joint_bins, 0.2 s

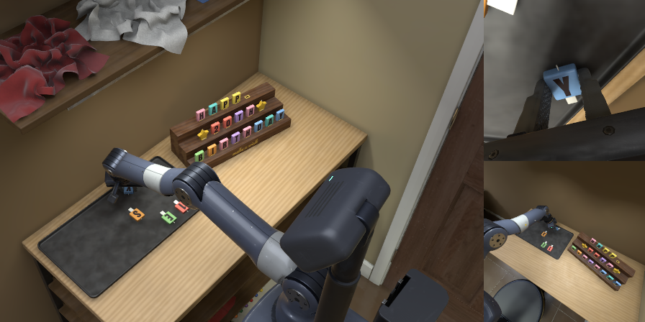R joints -2 83 26 -18 59 57, 778 -30 19, 23 -25 -94, 73 68 -1, 32. Torso joints 536. Base. Camera -223 644 1461, 42 -52 -74, -76 -65 4

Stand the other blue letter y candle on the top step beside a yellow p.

128 128 127 128 128 128 64 128 128 128 128
